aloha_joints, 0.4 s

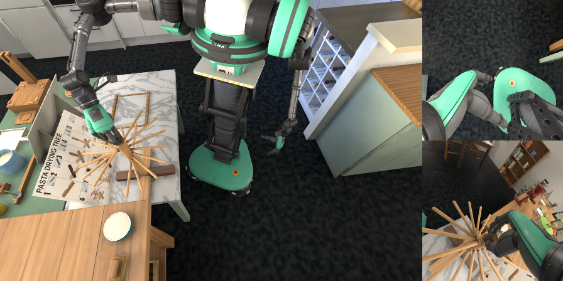R joints 95 71 -106 101 109 -47 -35, 472 -265 1122, 0 -1 -100, 58 81 -1, 21, tips 15 30 124, 23 62 124, 6 69 125, -10 41 57, -22 42 51. L joints -45 12 8 70 70 -25 6, -1 282 657, -5 -69 -72, -48 -62 62, 96, tips 15 12 123, 21 -106 124, 4 -106 125, -13 -107 122, -28 -104 102. Torso joints 456. Base. Camera 698 232 1718, -48 -23 -85, -39 92 -3
[-0.784, 0.213, 0.141, 1.215, 1.224, -0.436, 0.099, 1.00, 0.015, 0.012, 0.123, 0.021, -0.106, 0.124, 0.004, -0.106, 0.125, -0.013, -0.107, 0.122, -0.028, -0.104, 0.102, 1.653, 1.245, -1.844, 1.761, 1.908, -0.815, -0.604, 0.22, 0.015, 0.030, 0.124, 0.023, 0.062, 0.124, 0.006, 0.069, 0.125, -0.010, 0.041, 0.057, -0.022, 0.042, 0.051, 0.456, 0.000, 0.000, 0.000]

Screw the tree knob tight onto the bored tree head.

[-0.783, 0.213, 0.140, 1.212, 1.227, -0.435, 0.096, 1.00, 0.015, 0.012, 0.123, 0.021, -0.106, 0.124, 0.004, -0.106, 0.125, -0.013, -0.107, 0.122, -0.028, -0.104, 0.102, 1.748, 1.293, -1.957, 2.010, 1.171, -0.784, 0.590, 0.07, 0.016, 0.046, 0.119, 0.022, 0.058, 0.123, 0.006, 0.057, 0.121, -0.010, 0.044, 0.055, -0.022, 0.041, 0.051, 0.456, 0.000, 0.000, 0.000]
